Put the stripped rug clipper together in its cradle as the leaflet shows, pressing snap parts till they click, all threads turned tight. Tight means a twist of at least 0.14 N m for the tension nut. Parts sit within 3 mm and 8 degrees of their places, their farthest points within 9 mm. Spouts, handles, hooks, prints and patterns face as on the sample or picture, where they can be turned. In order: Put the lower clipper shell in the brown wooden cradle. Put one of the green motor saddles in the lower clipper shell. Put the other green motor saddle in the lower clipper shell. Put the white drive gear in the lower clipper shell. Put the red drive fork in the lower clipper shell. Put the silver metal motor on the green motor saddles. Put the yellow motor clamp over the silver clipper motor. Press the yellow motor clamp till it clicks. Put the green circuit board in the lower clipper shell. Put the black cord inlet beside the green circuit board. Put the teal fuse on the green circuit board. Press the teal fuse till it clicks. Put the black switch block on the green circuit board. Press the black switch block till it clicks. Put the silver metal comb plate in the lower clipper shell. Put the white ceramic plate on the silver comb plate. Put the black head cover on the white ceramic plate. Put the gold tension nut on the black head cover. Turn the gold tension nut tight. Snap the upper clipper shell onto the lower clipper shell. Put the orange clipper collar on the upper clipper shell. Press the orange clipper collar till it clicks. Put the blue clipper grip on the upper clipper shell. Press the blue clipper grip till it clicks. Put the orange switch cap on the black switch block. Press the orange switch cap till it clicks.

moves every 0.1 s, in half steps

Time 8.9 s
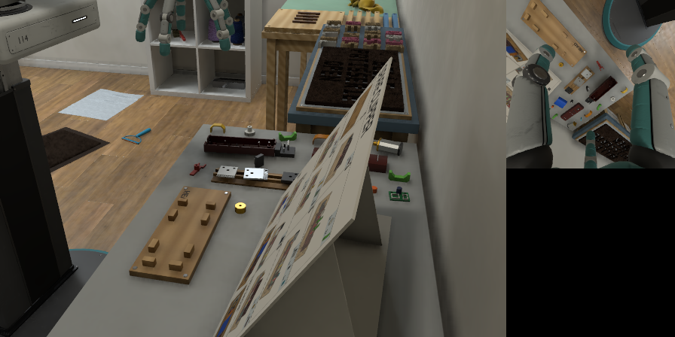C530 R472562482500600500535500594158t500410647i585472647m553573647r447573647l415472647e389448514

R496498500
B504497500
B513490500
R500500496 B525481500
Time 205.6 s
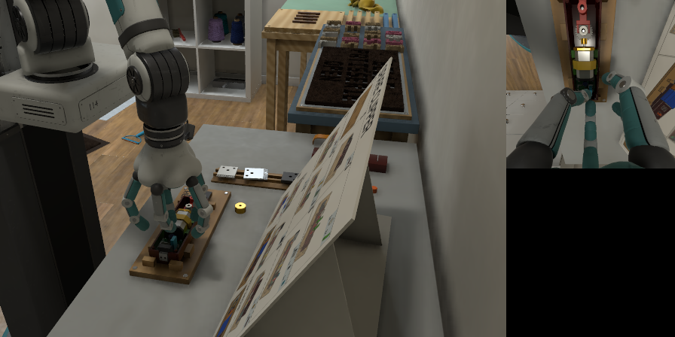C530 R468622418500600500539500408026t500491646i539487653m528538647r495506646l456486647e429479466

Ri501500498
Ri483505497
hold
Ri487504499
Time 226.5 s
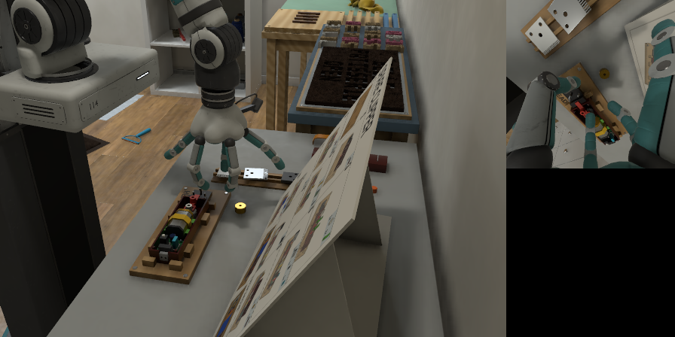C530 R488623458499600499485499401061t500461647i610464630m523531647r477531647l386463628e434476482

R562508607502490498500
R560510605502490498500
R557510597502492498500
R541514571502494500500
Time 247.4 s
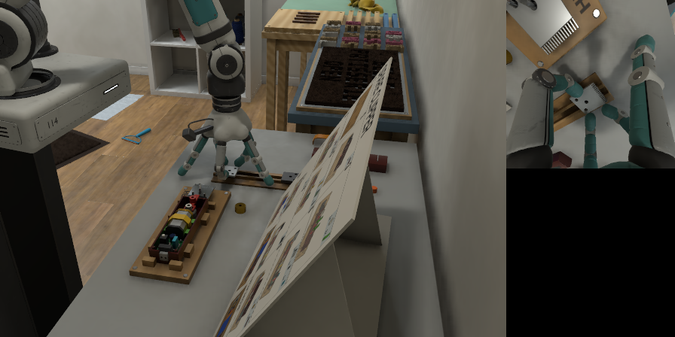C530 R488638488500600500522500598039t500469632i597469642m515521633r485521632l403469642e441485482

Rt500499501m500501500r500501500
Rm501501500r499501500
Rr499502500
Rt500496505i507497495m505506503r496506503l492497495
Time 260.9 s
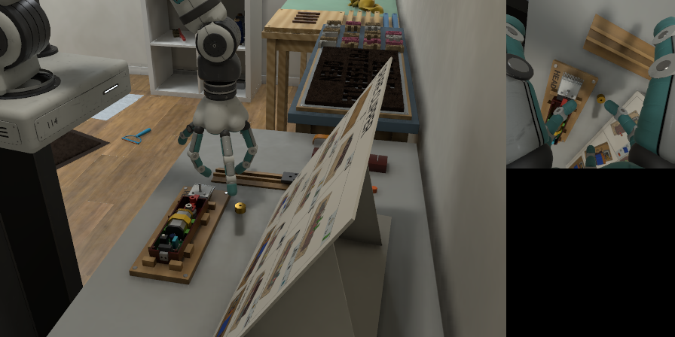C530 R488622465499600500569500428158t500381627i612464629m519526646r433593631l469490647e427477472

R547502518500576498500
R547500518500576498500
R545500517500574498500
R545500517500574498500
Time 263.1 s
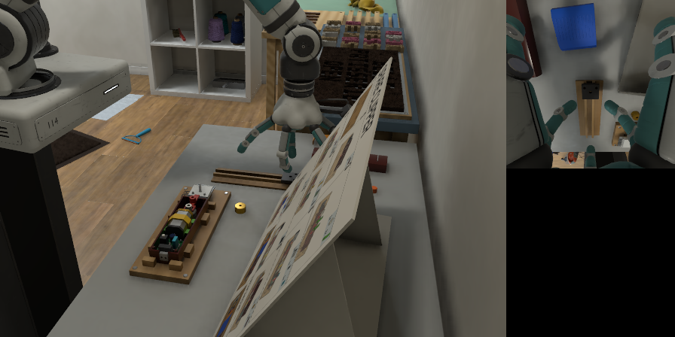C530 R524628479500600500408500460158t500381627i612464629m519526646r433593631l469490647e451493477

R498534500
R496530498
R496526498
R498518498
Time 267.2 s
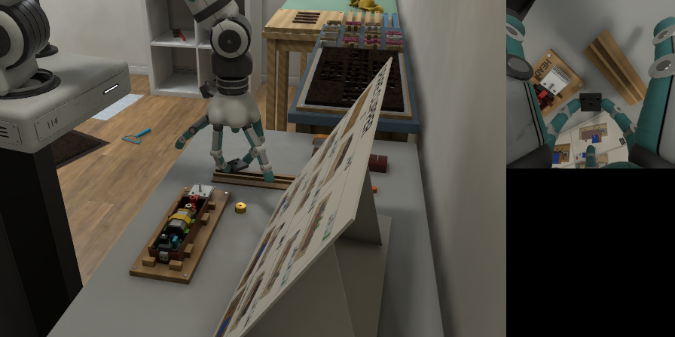C530 R492622470500600500597500476157t500381627i612464629m515520647r433593631l476493647e430479474

R475494486500424500500
R475496486500426500500
R477498486500426500500
R479498486500424500500
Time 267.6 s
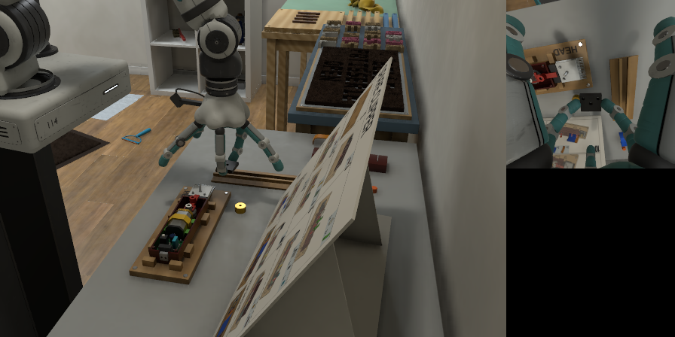C530 R487622467500600500595500532157t500381627i612464629m515520647r433593631l476493647e427477473

R481498485500424500500
R479498484500424500500
R479498484500426500500
R479498484500426500500
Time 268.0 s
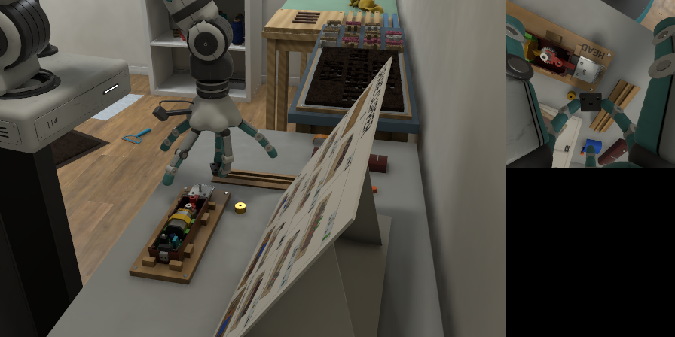C530 R483622464500600500563500578157t500381627i612464629m515520647r433593631l476493647e424476472

R479498484500424500500
R479498486500424500500
R479498486500426500500
R479498484500426500500
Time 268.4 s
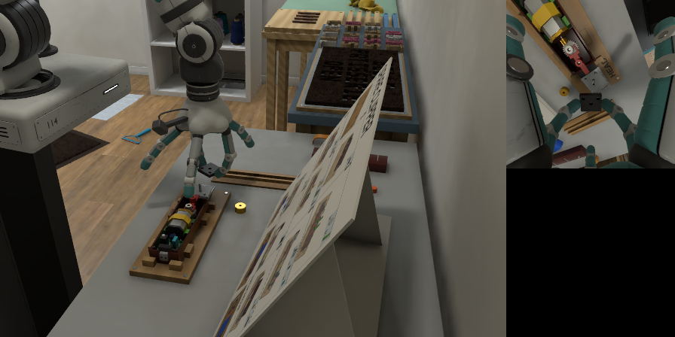C530 R479622461500600500512500599157t500381627i612464629m515520647r433593631l476493647e422475471

R479498484500424500500
R479500484500428500500
R483506489500444500500
R488512493500462500500
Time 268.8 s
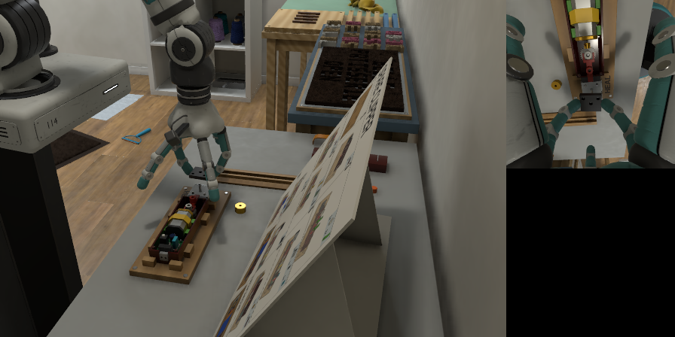C530 R475623459500600500465500594157t500381627i612464629m515520647r433593631l476493647e420475470

R494510496498482500500
hold
R498498500500500500500
hold
hold
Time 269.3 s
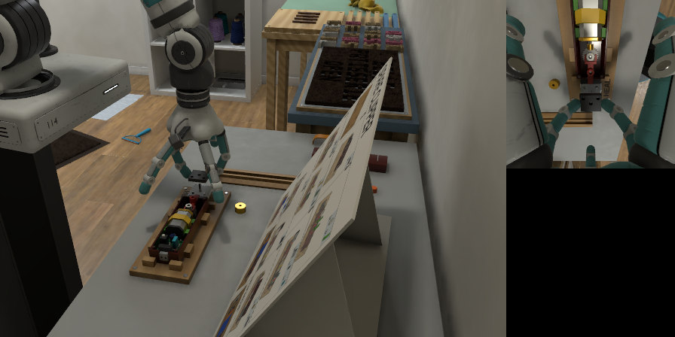C530 R475624458500600500460500592157t500381627i612464629m515520647r433593631l476493647e421475470

R498502498500502500500
R496508498500504500500
R496510500
R498512500
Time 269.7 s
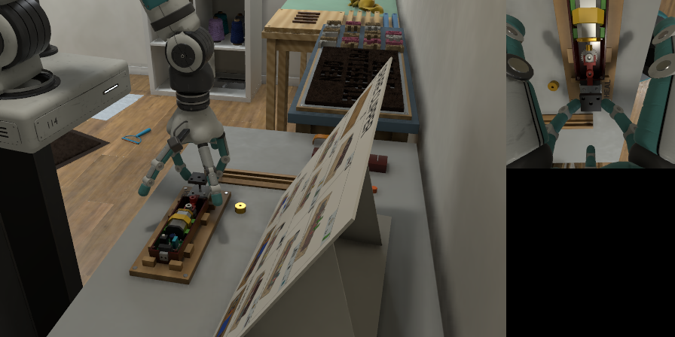C530 R475625458500600499462500593157t500381627i612464629m515520647r433593631l476493647e423476469

R498514500
R498516498
R498518498
R498518498
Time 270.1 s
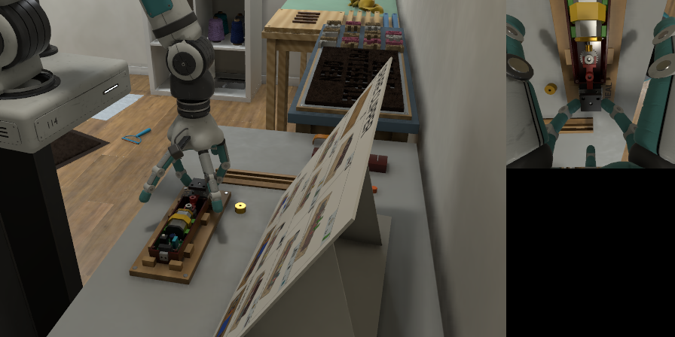C530 R475629458500600500462500593157t500381627i612464629m515520647r433593631l476493647e426477469

R498510500
R498504500
hold
hold
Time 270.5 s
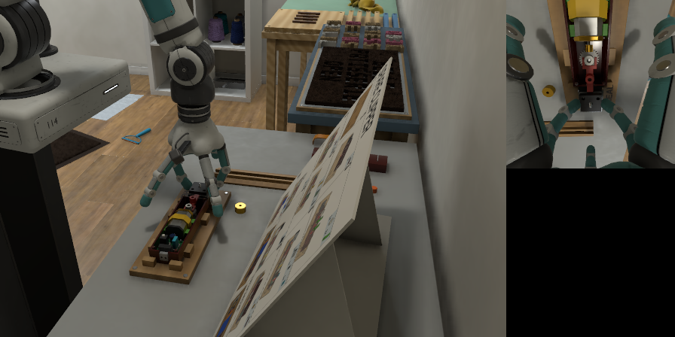C530 R475631458500600499462500593157t500381627i612464629m515520647r433593631l476493647e428478468

hold
Rm502503500l497499500
hold
hold
Rm502503500l497499500
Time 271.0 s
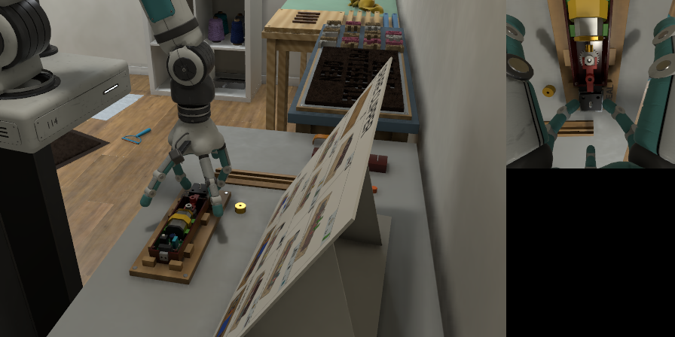C530 R475631458500600499462500593158t500381627i612464629m517523647r433593631l473492647e428478468

hold
Rm502503500l497499499
Rm502503500l497499499
Rm502503500l497498499
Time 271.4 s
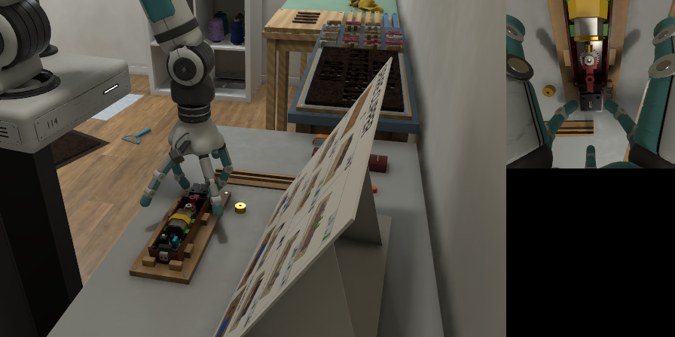C530 R475631458500600499462500593158t500381627i612464629m520526647r433593631l470491647e428478468

Rl496498500
hold
hold
R496480498
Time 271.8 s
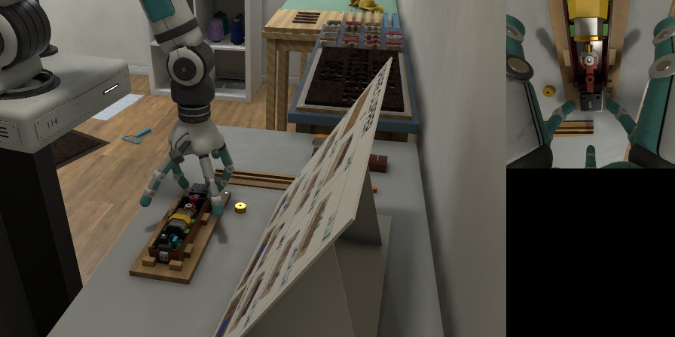C530 R475630458500600499462500593158t500381627i612464629m521528647r433593631l467489647e428478468

R496462498
R496456500
R498462500
R498478500
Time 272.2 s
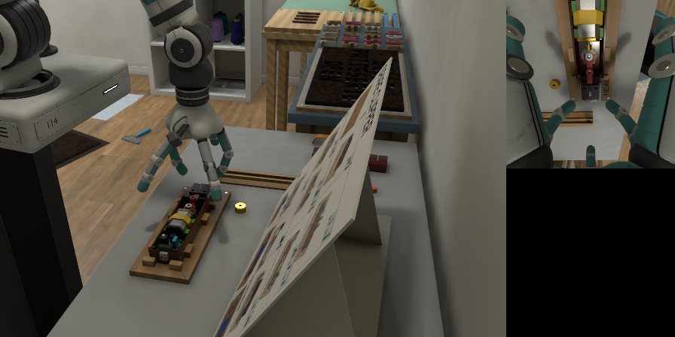C530 R475622458500600499462501593158t500381627i612464629m521528647r433593631l467489647e420475470

R498492498
hold
hold
R498498500
Rt500504504i496501504m504507502r501499502l493498503
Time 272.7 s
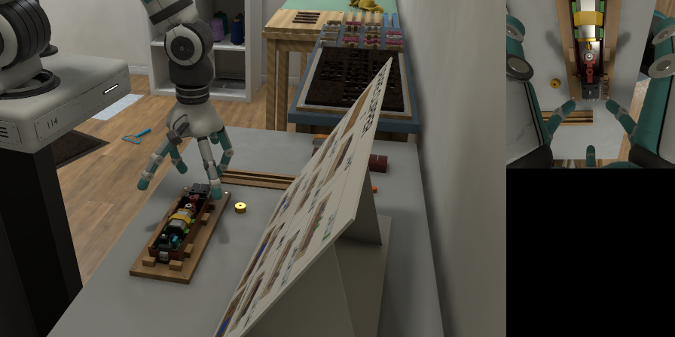C530 R475622458500600499462500593158t500381627i612464629m521528647r433593631l467489647e419474470

Rt500513511i488504510m515521505r506492508l476492505
Rt500522515i480507514m525536502r512484513l459487502
Rt500524515i478507514m527537497r513481514l456486497
Ri484505509m519526494l469490495
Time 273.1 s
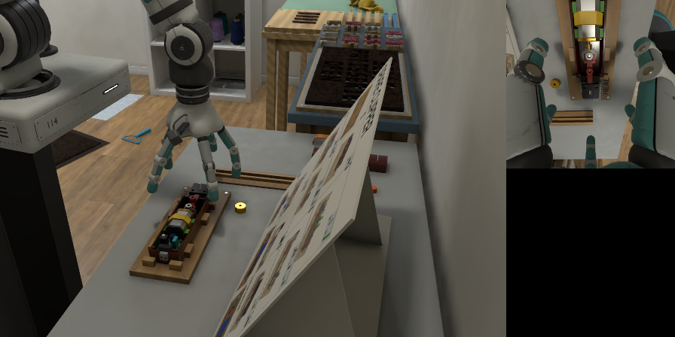C530 R475622458500600499462500593158t500405644i592470644m547564650r444578644l424476650e419474470

hold
Rt500503501m504505498
hold
Rt500505500i497501500m498497500r501498500l501500499
Rt500513504i487504504m491487504r508490504l513504504
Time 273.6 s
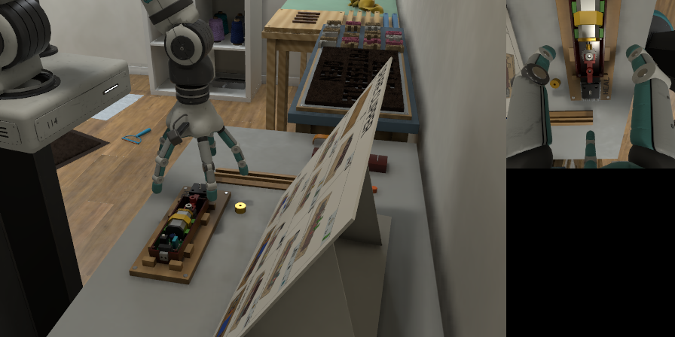C530 R475622458500600499462500593158t500413647i584473647m551570647r448572647l416473647e419474470

Rt500536508i479507506m487482506r513482506l521507506
Rt500536506i479507505m487482504r513482505l522507505
Rt500536502i478507503m486482502r513482503l522507503
Rt500526498i478507501m486482501r514482501l522507501
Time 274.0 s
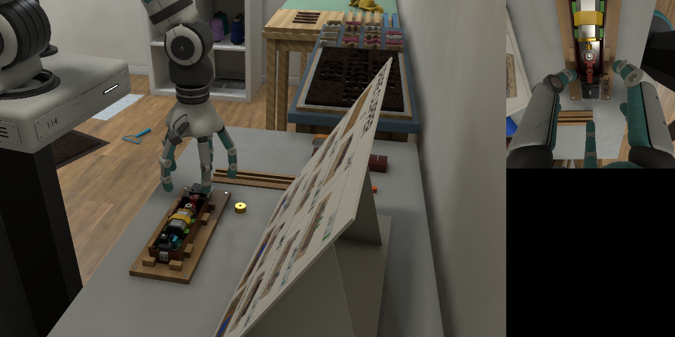C530 R475622458500600499462500593096t500455654i559481652m535549652r463551653l442481653e419474470

Rt500519497i478507500m487482499r513482500l522507500
Rt500514495i479507498m487482497r513482498l521507498
Rt500510494i479507496m487482496r513482496l521507496
Ri481506495m489485495r512484495l517505495
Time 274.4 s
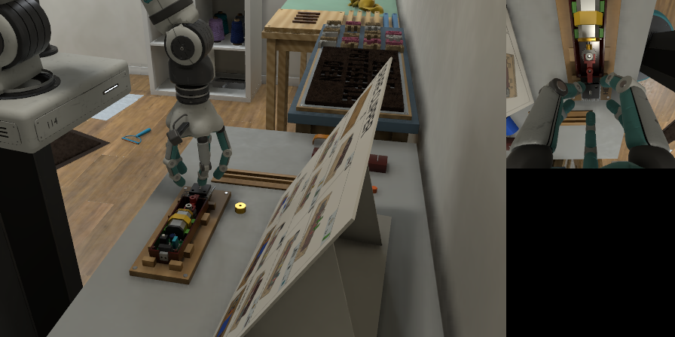C530 R475622458500600499462500593047t500474648i533489650m520527649r479529650l468490650e419474470

Rm493490497r509488496l512504496
Rt500501500r505493497l507502497
hold
R502500498500502498500t500502500i497501499m499498500r502497499l503501499
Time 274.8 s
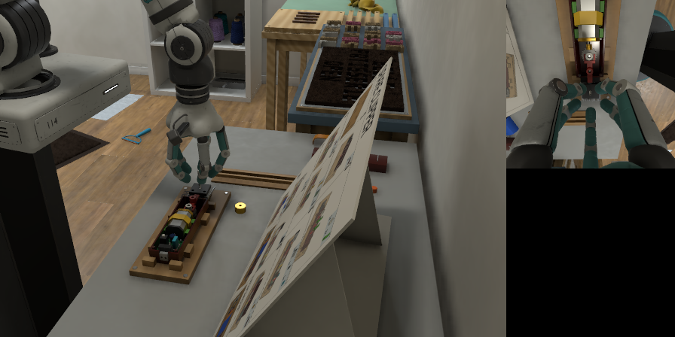C530 R475622458500600499462500593033t500476647i524492647m514520647r486520647l477492647e419474470

R521504494500510498500t500503499i495502498m498497498r503496498l505502498
R545510489502518500500t500507497i490503496m494492496r505492496l510503496
R573516483502528500500t500501500i499500500m500499500r500500501l501500500
R588520480500534500500t500498501l497499501
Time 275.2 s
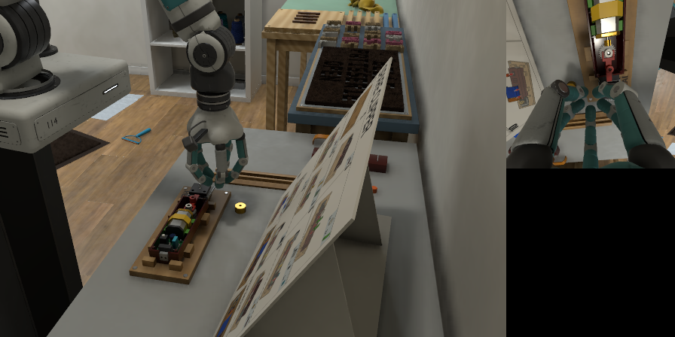C530 R487625456500600500478500597024t500480646i518494645m512516645r488516645l482494645e427478468

R569522483500526500500i504499502m502503502
R541522491500516500500m501502501
R516512495
hold
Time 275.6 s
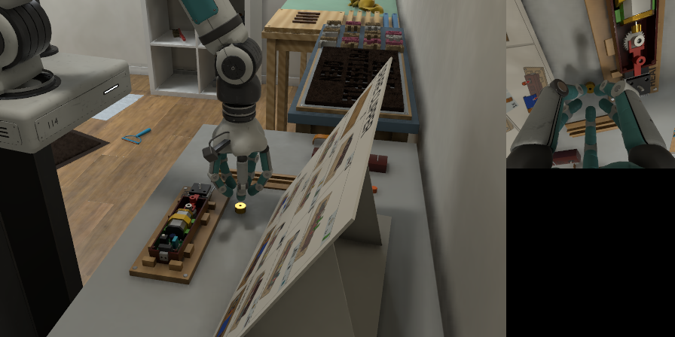C530 R495628454499600500488500599029t500477647i521493647m513518646r487518647l478493646e437483466

hold
hold
R498514500
R498530498
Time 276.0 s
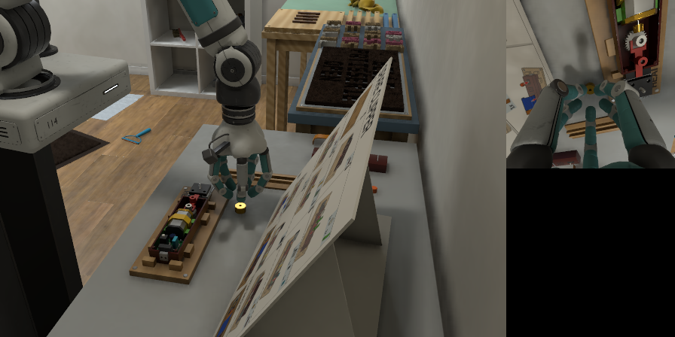C530 R495631454500600500488500599029t500477647i521493647m513518647r487518647l478493646e438484466

R498534498
R498530498
R496524500
R496518500
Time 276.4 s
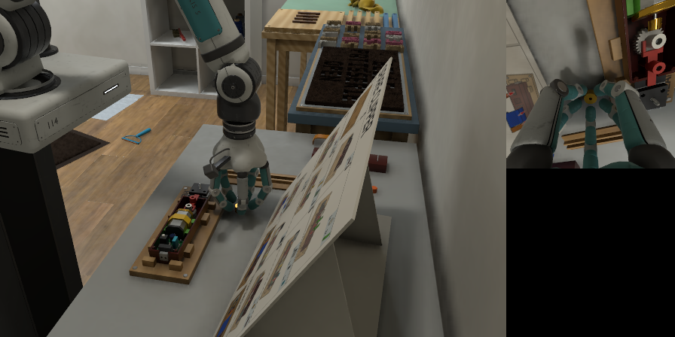C530 R495637454500600500488500599029t500477647i521493647m513518647r487518647l478493646e443487465

R498510500
hold
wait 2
Rt500504500i497501500m498497500r503496499l503501500
Rt500507500i495502500m496495500r503495499l506502500
